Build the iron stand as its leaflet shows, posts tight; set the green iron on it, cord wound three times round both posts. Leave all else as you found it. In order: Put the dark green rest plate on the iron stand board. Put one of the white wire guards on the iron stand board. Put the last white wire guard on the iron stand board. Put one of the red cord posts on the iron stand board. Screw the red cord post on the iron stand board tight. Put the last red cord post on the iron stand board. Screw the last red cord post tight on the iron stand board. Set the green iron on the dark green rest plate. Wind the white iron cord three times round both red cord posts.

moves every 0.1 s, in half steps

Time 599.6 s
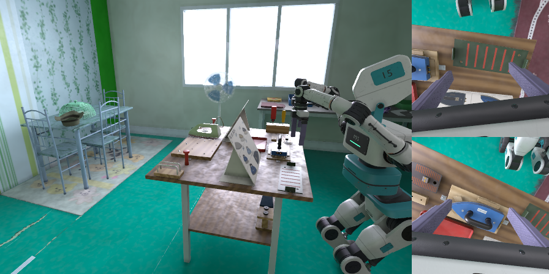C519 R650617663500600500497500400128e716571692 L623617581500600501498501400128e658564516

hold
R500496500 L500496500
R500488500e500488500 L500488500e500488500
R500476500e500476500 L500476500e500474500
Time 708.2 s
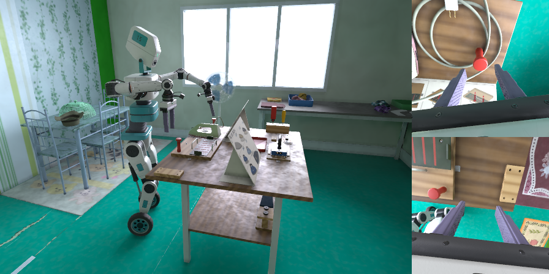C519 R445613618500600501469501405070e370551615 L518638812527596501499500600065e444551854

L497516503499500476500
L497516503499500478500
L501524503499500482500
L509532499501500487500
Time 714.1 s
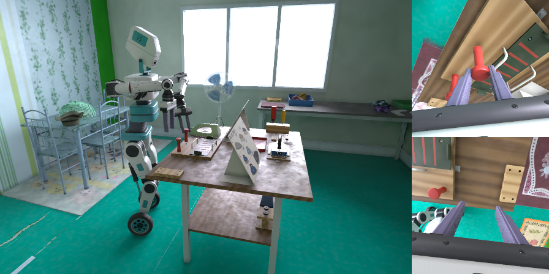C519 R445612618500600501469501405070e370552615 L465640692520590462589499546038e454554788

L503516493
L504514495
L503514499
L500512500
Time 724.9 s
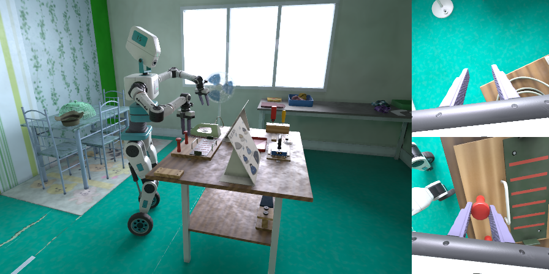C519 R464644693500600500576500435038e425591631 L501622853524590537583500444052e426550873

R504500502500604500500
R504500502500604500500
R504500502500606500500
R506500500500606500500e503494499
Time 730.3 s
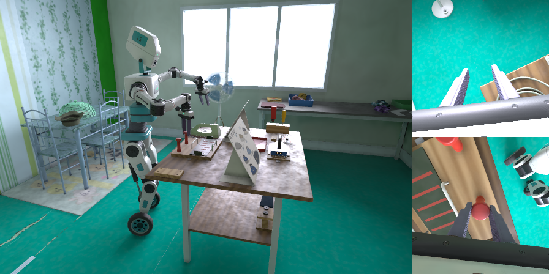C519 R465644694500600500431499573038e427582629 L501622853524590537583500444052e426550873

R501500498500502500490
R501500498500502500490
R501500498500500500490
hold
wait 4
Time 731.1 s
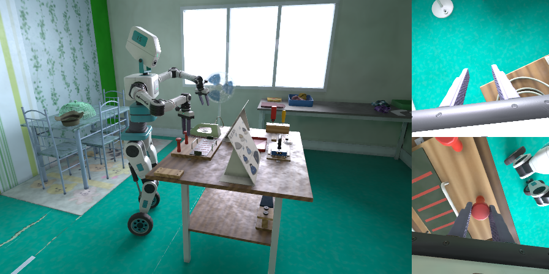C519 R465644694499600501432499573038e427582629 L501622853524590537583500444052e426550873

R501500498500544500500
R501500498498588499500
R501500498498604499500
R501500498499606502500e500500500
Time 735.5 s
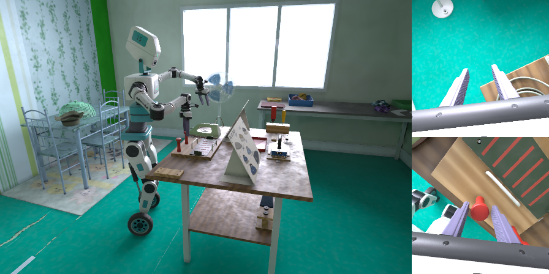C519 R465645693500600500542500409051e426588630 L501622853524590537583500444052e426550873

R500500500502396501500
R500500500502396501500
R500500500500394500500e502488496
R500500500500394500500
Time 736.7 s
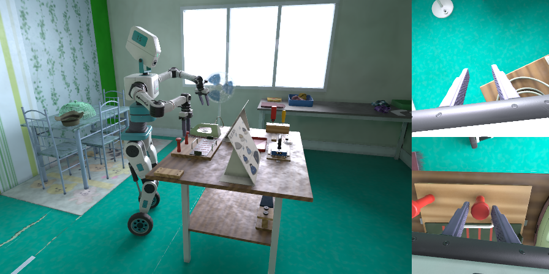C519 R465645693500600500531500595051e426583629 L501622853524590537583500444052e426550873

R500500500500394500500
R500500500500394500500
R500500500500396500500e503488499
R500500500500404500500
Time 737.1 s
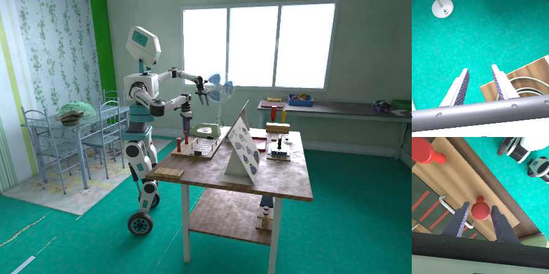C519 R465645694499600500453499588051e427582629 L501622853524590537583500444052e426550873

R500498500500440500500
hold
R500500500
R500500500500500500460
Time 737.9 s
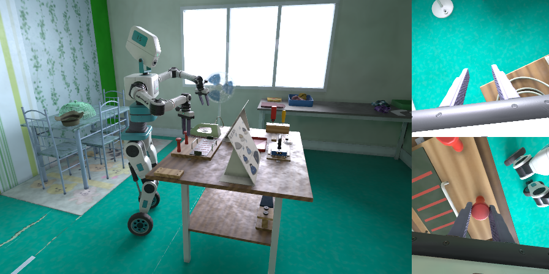C519 R465645694499600500431499572038e427581629 L501622853524590537583500444052e426550873

R501500498501500498490
R501500498500500500490
hold
hold
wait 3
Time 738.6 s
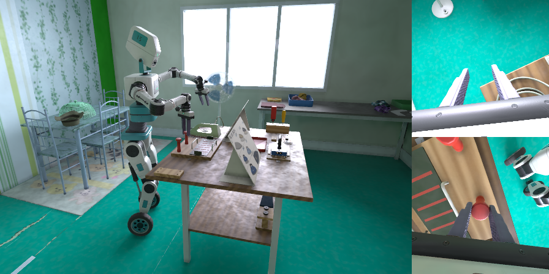C519 R465645694499600501431499572038e427581629 L501622853524590537583500444052e426550873

R501500498498546499500
R501500498498590499500
R501500498500604500500
R501500498498604499500
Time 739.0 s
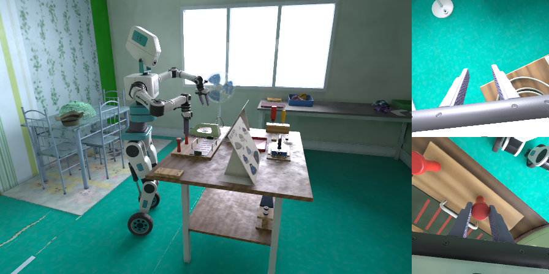C519 R465645694500600501487499599038e426582629 L501622853524590537583500444052e426550873

R501500498497604501500
R501500498499604502500
R500500500497604501500
R500500500497606501500
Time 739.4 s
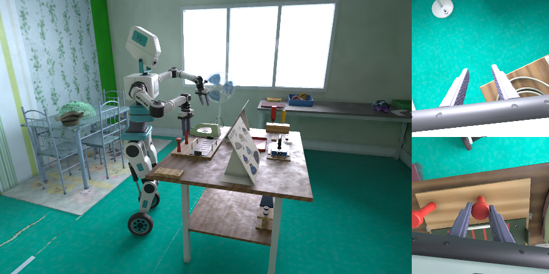C519 R465645693500600501562499578038e426584629 L501622853524590537583500444052e426550873

R502500501497606501500e503500499
R502500501497604501500
R502500501499604502500 L500500500
R502500501499604502500
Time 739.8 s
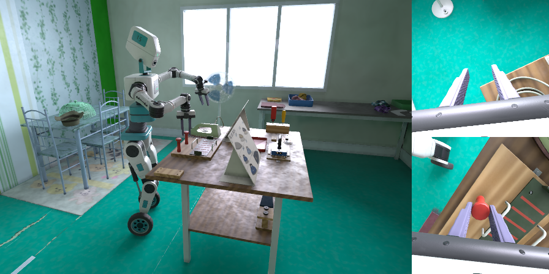C519 R464645693500600501599500510038e426584629 L501622853524590537583500444052e426550873

R502500501499604502500
R502500501499606502500
R502500501499606502500
R504500502501604503500
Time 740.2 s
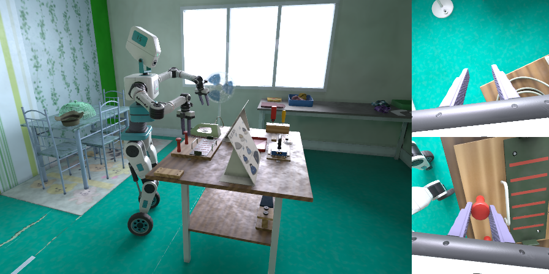C519 R464645693500600500577500436038e426586629 L501622853524590537583500444052e426550873

R504500502501604503500
R504500502502606501500
R504500502502606501500
R504500500502604501500
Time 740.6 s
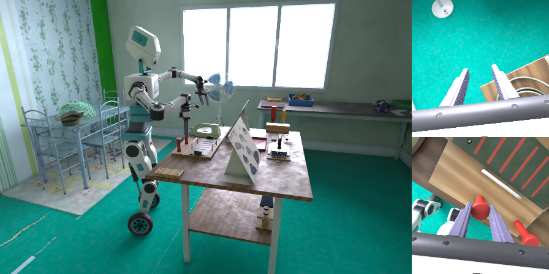C519 R464645694499600500507500400038e426589630 L501622853524590537583500444052e426550873

R504500500501604498500
R504500500501606498500e498502499
R504500500501606498500
R504500500500606500500
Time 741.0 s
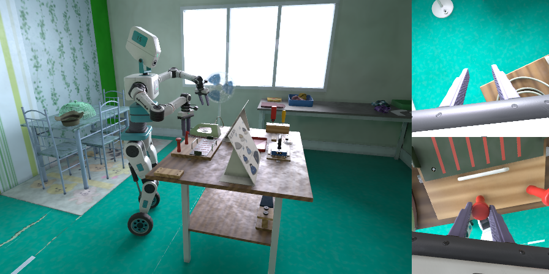C519 R464645694499600500433499425038e426590631 L501622853524590537583500444052e426550873

R504500500500604500500
R505500498500604500500
R503500497498606499500
R503500497498598499513
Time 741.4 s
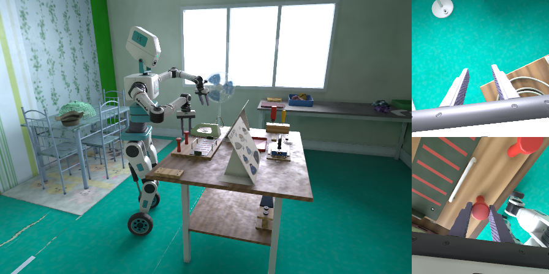C519 R464645694499600501400499495038e425592631 L501622853524590537583500444052e426550873

R503500497498560499500
R503500499498522499500
hold
hold
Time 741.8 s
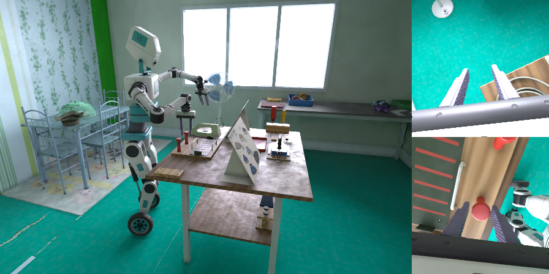C519 R465645694500600500401500514051e425593632 L501622853524590537583500444052e426550873

R500500500500498500500
R500500500500490500500
R500500500500454500500
R500500500500416500500
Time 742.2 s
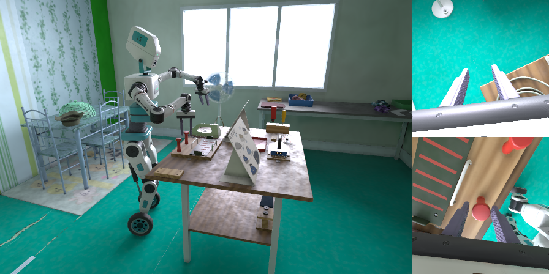C519 R465645694500600500401500489051e425593631 L501622853524590537583500444052e426550873

R500500500500400500500
R500500500500396500500
R500500500502396501500
R500500500502396501500
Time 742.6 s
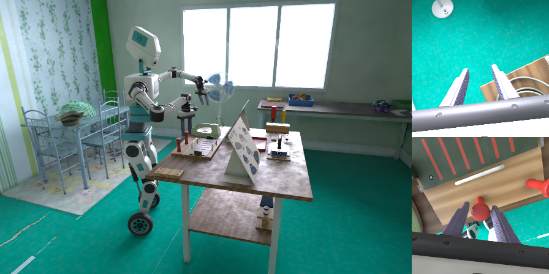C519 R465645693499600500438500422051e426591631 L501622853524590537583500444052e426550873

R500500500501394498500
R500500500501394498500
R498500499500396500500
R500500500500396500500e500484494
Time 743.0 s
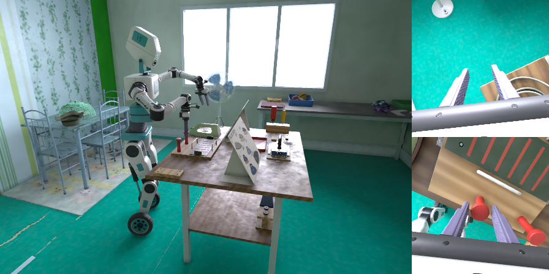C519 R465645693500600500513500401051e426589630 L501622853524590537583500444052e426550873

R500500500502396501500
R500500500500396500500
R500500500500396500500
R500500500502396501500
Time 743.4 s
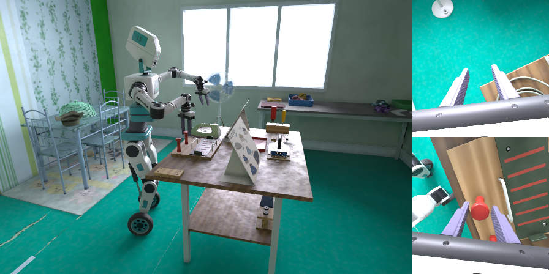C519 R465645693499600500580501440051e426586630 L501622853524590537583500444052e426550873

R500500500502396501500
R500500500501396498500
R500500500501394498500
R500500500500394500500
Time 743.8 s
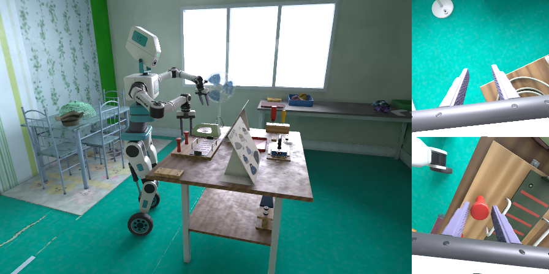C519 R465645693500600500599500516051e426585629 L501622853524590537583500444052e426550873

R500500500500396500500
R500500500500396500500
R500500500500396500500
R500500500500396500500
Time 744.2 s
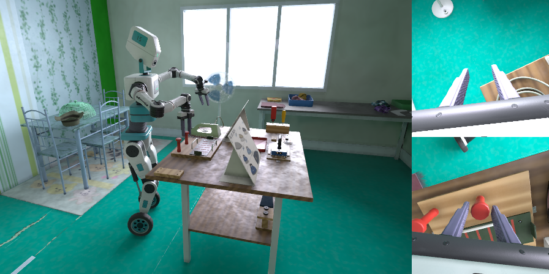C519 R465645694500600500557500582051e426584629 L501622853524590537583500444052e426550873

R500500500500396500500
R500500500500396500500
R500500500500396500500
R500500500500396500500e503488499
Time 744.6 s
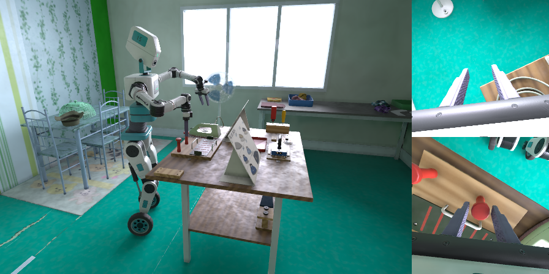C519 R465645694500600500481500598051e427583629 L501622853524590537583500444052e426550873

R500500500500396500500
R502500501500402500500
R500500500500440500500
R500500500500480500500
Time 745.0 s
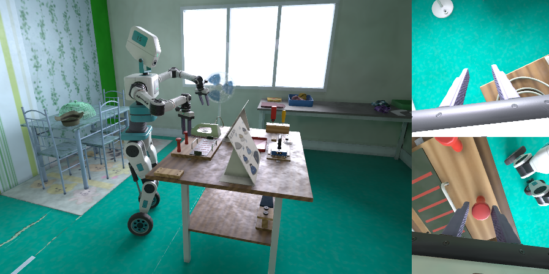C519 R465645694500600500432500573051e427581629 L501622853524590537583500444052e426550873

hold
R500500500500500500460
R500500500500500500460
R500500500500500500460
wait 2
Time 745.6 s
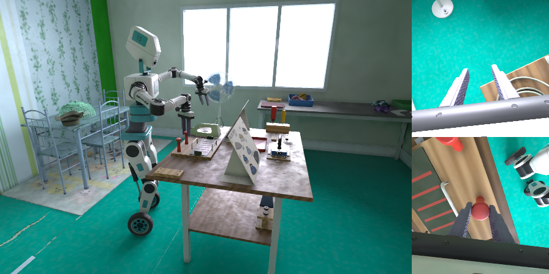C519 R465645694499600500431499572038e427581629 L501622853524590537583500444052e426550873

R501500498500500500490
R501500498500500500490
R501500498500500500490
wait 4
R501500498500546500500
R501500498500590500500
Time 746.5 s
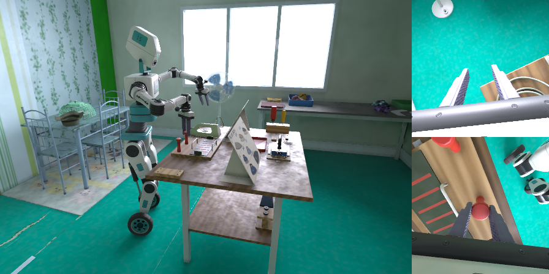C519 R465645694499600501442499581038e427581629 L501622853524590537583500444052e426550873

R501500498498604499500
R501500498498604499500
R501500498500606500500
R500500500499606502500
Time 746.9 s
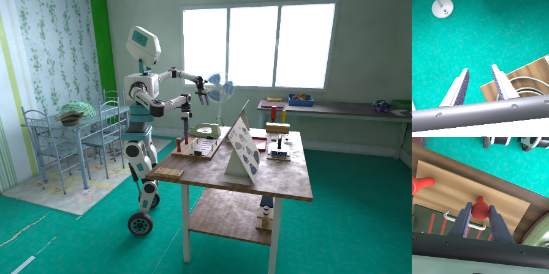C519 R465645694500600501517499598038e426583629 L501622853524590537583500444052e426550873

R500500500499604502500
R500500500499604502500e502500501
R500500500499604502500
R500500500499604502500
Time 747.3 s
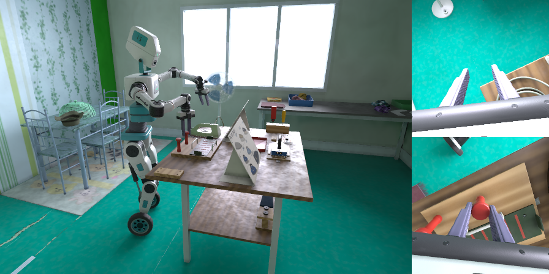C519 R465645693500600501577499564038e426584629 L501622853524590537583500444052e426550873

R502500501499604502500
R502500501499606502500
R502500501499606502500
R502500501499604502500
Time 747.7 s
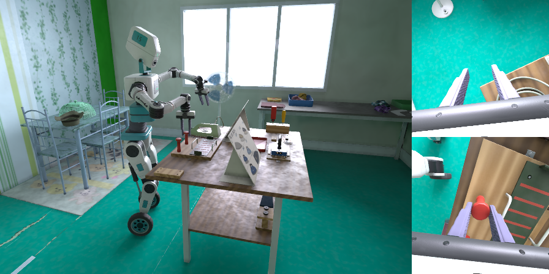C519 R464645693501600500598500480038e426586629 L501622853524590537583500444052e426550873

R504500502499604502500
R504500502501606503500
R504500502501606503500
R504500502502604501500
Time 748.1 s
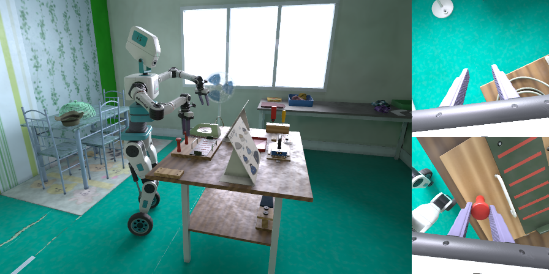C519 R464645693500600500562500421038e426588630 L501622853524590537583500444052e426550873

R504500502502604501500e501502503
R504500500502606501500
R504500500502606501500
R504500500500604500500
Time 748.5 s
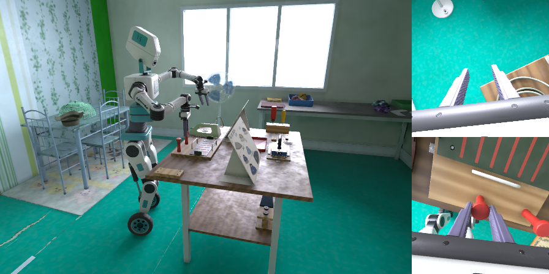C519 R464645694499600500477500403038e426589630 L501622853524590537583500444052e426550873

R504500500501604498500
R504500500501606498500
R505500498500606500500
R505500498500606500500
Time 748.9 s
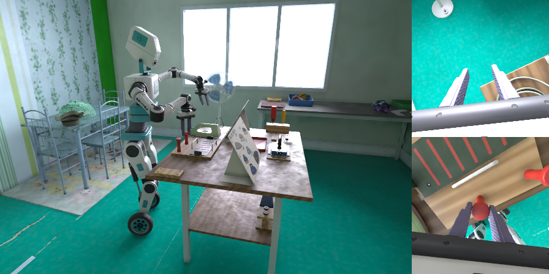C519 R464645694499600500414499448038e425591631 L501622853524590537583500444052e426550873

R503500497498606499500
R503500497498598499513
R503500497498560499500
R503500497498520499500
